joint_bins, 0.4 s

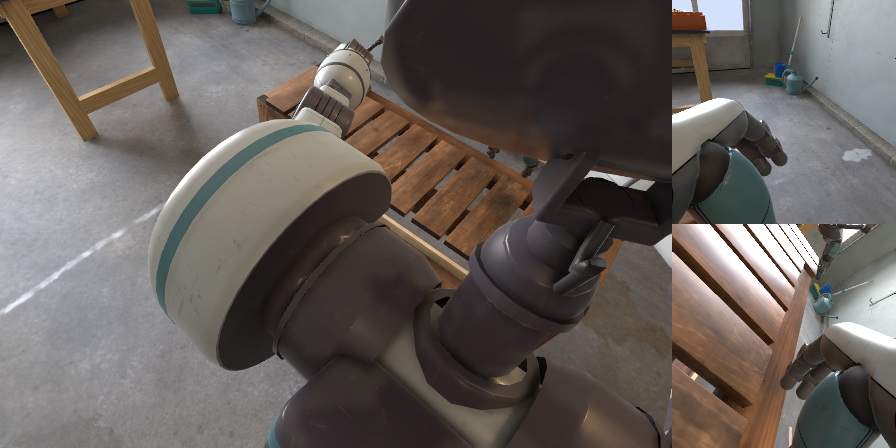R joints 96 10 -86 57 91 -40 -54, 902 153 828, 34 1 -94, 6 100 4, 85, tips 22 5 154, 30 110 155, 6 111 154. L joints 79 32 -5 23 -9 -35 85, 953 790 806, 57 2 -82, -11 -99 -10, 85, tips 22 -5 153, 30 -111 155, 5 -111 155. Torso joints 464. Base. Camera -63 22 1585, 47 36 -80, 67 -74 6

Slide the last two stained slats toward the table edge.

128 128 129 127 129 128 126 181 128 128 128 128 128 128 128 128 128 80 137 142 200 145 96 124 183 128 128 128 128 128 128 128 128 128 128 128 128 128
